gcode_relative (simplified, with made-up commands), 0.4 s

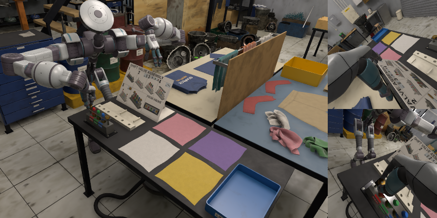R 644 -257 131, 1 1 -100, -68 74 0, 10, tips 22 37 153, 23 80 155, 9 55 80. L 637 193 343, 0 0 -100, -100 0 0, 119, tips 22 14 152, 30 -130 154, 6 -130 154. Base. Camera 1962 -606 941, -69 48 -53, 54 84 5

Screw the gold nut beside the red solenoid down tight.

T1 G91 G1 X-0.1 Y-0.7 Z0.1 A0.2 B-0.1 C-7.3 S0.0
T1 M100 (middle) 0.0 0.8 -1.7
